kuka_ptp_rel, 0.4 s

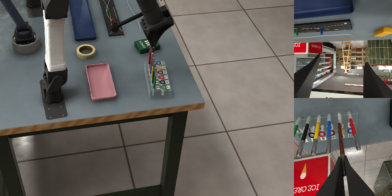R joints 4 5 93 58 92 7, 412 -278 153, 41 -1 -91, 5 100 1, 7. L joints -21 -56 155 29 60 -33, 284 317 102, 82 -22 -53, 36 92 17, 75. Camera 21 -1374 1025, 24 68 -70, 96 -29 5

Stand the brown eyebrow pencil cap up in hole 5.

R: PTP_REL {A1 0.26, A2 -0.38, A3 0.55, A4 -0.28, A5 0.14, A6 0.22}
R: GRIP(0.0)
